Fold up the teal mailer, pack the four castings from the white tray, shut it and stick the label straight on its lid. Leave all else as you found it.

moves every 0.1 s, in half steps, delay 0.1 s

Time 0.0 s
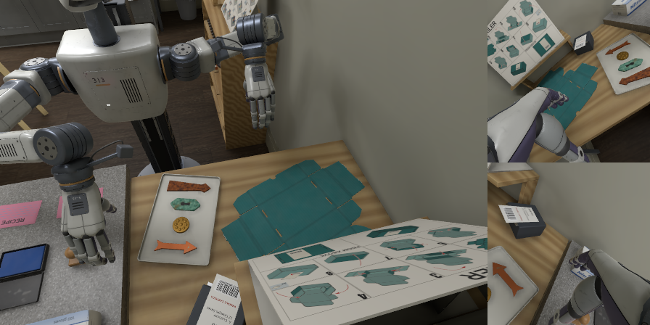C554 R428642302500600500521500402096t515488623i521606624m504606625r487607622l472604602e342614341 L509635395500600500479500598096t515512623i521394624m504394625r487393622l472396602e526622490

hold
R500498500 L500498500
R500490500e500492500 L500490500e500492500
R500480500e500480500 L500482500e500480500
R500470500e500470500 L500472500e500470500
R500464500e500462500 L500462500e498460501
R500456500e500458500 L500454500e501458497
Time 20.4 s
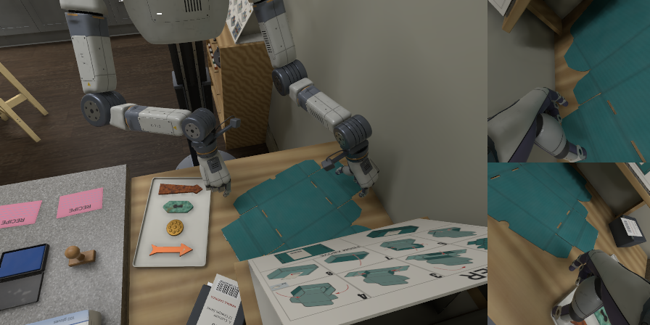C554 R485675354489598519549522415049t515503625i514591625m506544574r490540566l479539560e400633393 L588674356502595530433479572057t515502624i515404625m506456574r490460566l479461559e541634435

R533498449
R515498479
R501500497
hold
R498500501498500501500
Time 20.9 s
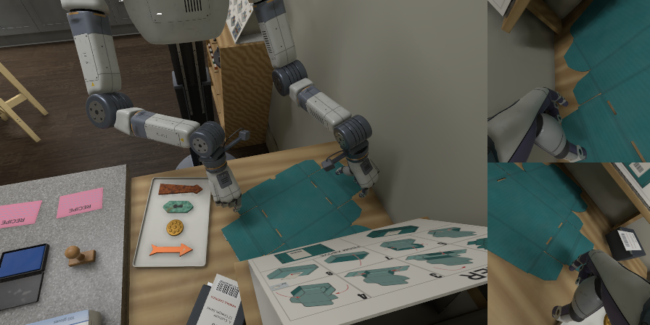C554 R492675343491598516551518416049t515503625i514591625m506544574r490540566l479539560e407629388 L589674356502595530433479572057t515502624i515404625m506456574r490460566l479461559e541634435

hold
hold
R500518500 L501518502
R500534500 L501532502
R498540501 L500538500
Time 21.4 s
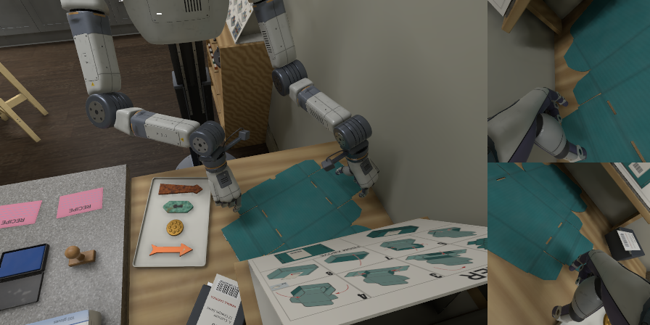C554 R492675343491598515551518416049t515503625i514591625m506544574r490540566l479539560e407629388 L589675356502595530433479572057t515502624i515404625m506456574r490460566l479461559e541634435

R502528499 L500528500
R508516499 L494516502498504501500
R514506498500498500500 L488508507497506503500
R516500497i501500500 L488504507495508504500i500501500
R511502500500498500500 L490504507
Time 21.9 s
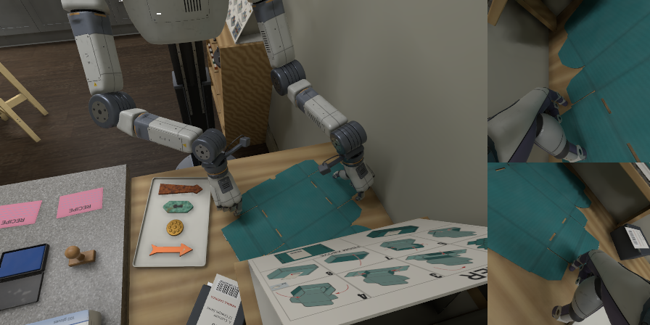C554 R493681343491598515551518416049t515503625i514590625m506544574r490540566l479539560e408630389 L588681357502596529435479573058t515502624i515402625m506456574r490460566l479461559e540635437

R503502518500496500500 L494504507
R496500541500494500500 L495502513i501503501
R489500572500490500500 L493502520
R484502591500488500500 L494502527503498501500i501504501
R487502603502488499500 L493502529
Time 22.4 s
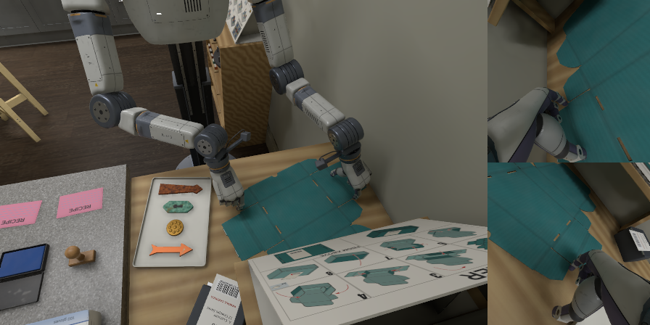C554 R494681347490598514554517417049t515503625i515591625m506544574r490540566l479539560e407632392 L586681358502596527437480575058t515502624i514402625m506456574r490460566l479461559e540637441

R488500601502490499500e467522534 L492502527i501504501
R494500603e474520537 L491504525501500502500
R493500601e482520540 L489504526499502503500i501503501
R495502602e489520546 L488504527500502504500
R497502599 L486504528500504504500
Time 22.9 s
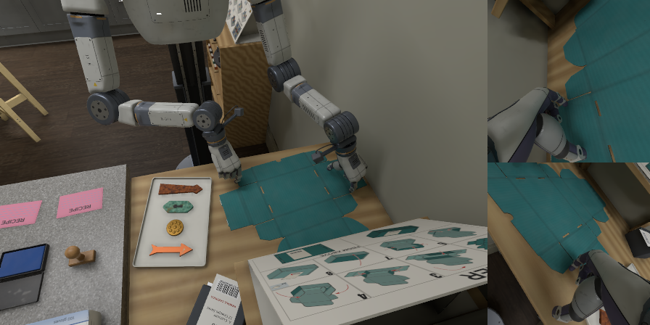C554 R491681374490599514560517422049t515503625i515590625m506544574r490540566l479539560e399638402 L584681365502596527436480575057t515502624i515403625m506456574r490460566l479461559e538639447

R499500579 L488504523500504504500
R500500556i500501501 L489504515500504504500
R499500529 Li501504501
hold
hold
